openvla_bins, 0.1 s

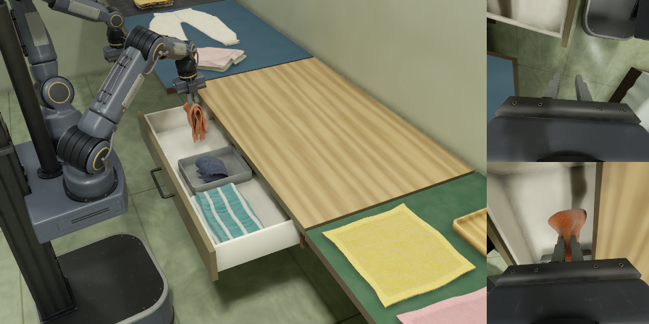R -186 -210 1783, 10 79 60, 92 -30 25, 10. L -456 -334 1827, 4 81 58, -84 35 -42, 28. Base. Camera 1032, -4 -81 -59

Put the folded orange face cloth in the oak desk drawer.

126 140 136 128 128 128 12 128 128 128 128 128 128 66 128 128 128
